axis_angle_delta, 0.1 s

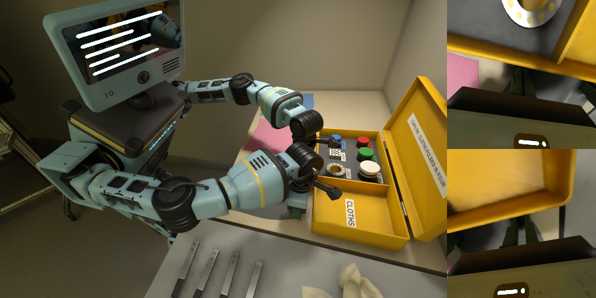R 663 -89 813, -1 -1 -100, -2 -100 1, 14. L 663 67 813, 0 0 -100, 2 -100 0, 2. Base. Camera 675 -483 1397, -37 68 -63, 92 35 -16

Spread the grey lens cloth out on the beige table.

right position: 0.0 0.3 -0.3; rotation: 0.79 -0.23 0.56 0.1; gripper: 1.0
left position: 0.0 0.0 -0.2; rotation: 0.25 0.97 0.01 0.2; gripper: 0.0
base: 0.0 0.0 0.0
